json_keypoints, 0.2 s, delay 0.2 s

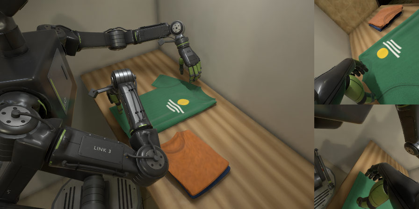R 230 108 64, 0 1 -100, -35 94 1, 62, tips 15 8 124, 21 85 125, 4 85 125, -12 86 122, -27 88 109. L 575 241 65, 0 1 -100, -35 94 1, 62, tips 15 -8 125, 21 -85 126, 4 -85 125, -12 -86 121, -28 -88 109. Base. Camera 306 -563 661, 11 73 -68, 98 -18 -5
{"right": {"points": [229.7, 107.4, 184.2, 244.4, 69.7, 63.9, 215.6, 147.0, 64.4], "thumb": [15.1, 8.0, 124.5], "index": [21.1, 85.5, 125.2], "middle": [3.7, 85.5, 125.1], "ring": [-12.3, 86.2, 121.8], "little": [-27.4, 88.1, 109.1]}, "left": {"points": [574.8, 239.9, 184.9, 560.5, 279.0, 65.1, 589.6, 202.4, 64.7], "thumb": [14.8, -8.4, 124.5], "index": [21.1, -85.2, 125.6], "middle": [3.8, -85.4, 125.2], "ring": [-12.4, -85.8, 121.3], "little": [-27.7, -88.0, 109.2]}, "base": [0.0, 0.0, 0.000]}

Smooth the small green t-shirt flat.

{"right": {"points": [230.8, 105.8, 181.3, 245.3, 69.0, 60.8, 216.7, 146.0, 61.8], "thumb": [15.2, 8.6, 124.5], "index": [21.0, 85.2, 125.1], "middle": [3.8, 85.1, 125.1], "ring": [-12.3, 85.5, 121.5], "little": [-27.5, 87.7, 108.9]}, "left": {"points": [574.8, 238.9, 182.1, 560.4, 278.0, 62.4, 589.5, 201.4, 61.9], "thumb": [14.8, -8.8, 124.5], "index": [21.0, -84.9, 125.5], "middle": [3.9, -84.7, 125.0], "ring": [-12.4, -85.5, 121.3], "little": [-27.6, -87.5, 109.2]}, "base": [-0.1, 0.0, 0.000]}
